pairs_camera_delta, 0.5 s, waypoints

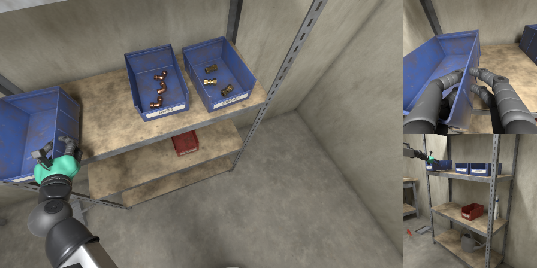R -422 32 548, -43 -59 69, 90 -34 28, 0, tips 18 -8 146, 18 5 145, -18 6 146, -18 -7 146. Camera 1097, -1 -45 -89

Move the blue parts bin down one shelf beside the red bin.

position x=+112 y=+144 z=-81 rotation rx=+0.9 ry=-2.8 rz=-2.0 thumb thumb_x=+0 thumb_y=+26 thumb_z=-17 index index_x=+0 index_y=-32 index_z=-23 middle middle_x=+0 middle_y=-36 middle_z=-25 ring ring_x=+0 ring_y=+35 ring_z=-24
